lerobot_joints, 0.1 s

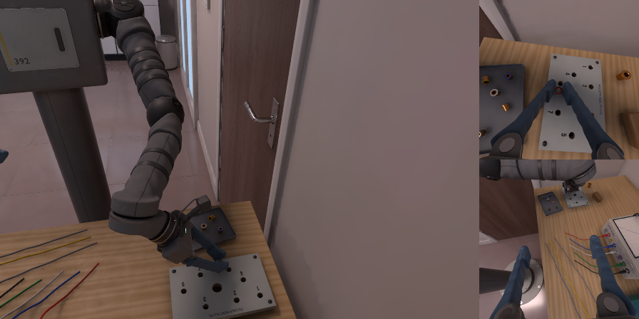R joints 49 50 -40 122 -117 82 -46, 491 -96 256, 23 70 -68, 97 -22 10, 124. L joints 58 11 -49 47 142 125 56, 697 328 53, 10 64 -76, 99 -17 -2, 14. Camera 1109 176 668, -74 33 -59, 37 93 6
{"right_j1.pos": 48.7, "right_j2.pos": 50.0, "right_j3.pos": -40.4, "right_j4.pos": 121.8, "right_j5.pos": -116.8, "right_j6.pos": 82.3, "right_j7.pos": -45.7, "right_grip.pos": 100, "left_j1.pos": 58.4, "left_j2.pos": 10.9, "left_j3.pos": -49.0, "left_j4.pos": 47.3, "left_j5.pos": 141.7, "left_j6.pos": 125.3, "left_j7.pos": 56.4, "left_grip.pos": 12}

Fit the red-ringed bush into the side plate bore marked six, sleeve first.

{"right_j1.pos": 48.6, "right_j2.pos": 50.0, "right_j3.pos": -40.4, "right_j4.pos": 121.8, "right_j5.pos": -116.7, "right_j6.pos": 82.2, "right_j7.pos": -45.8, "right_grip.pos": 100, "left_j1.pos": 58.3, "left_j2.pos": 10.6, "left_j3.pos": -48.7, "left_j4.pos": 47.0, "left_j5.pos": 141.6, "left_j6.pos": 124.3, "left_j7.pos": 56.8, "left_grip.pos": 0}
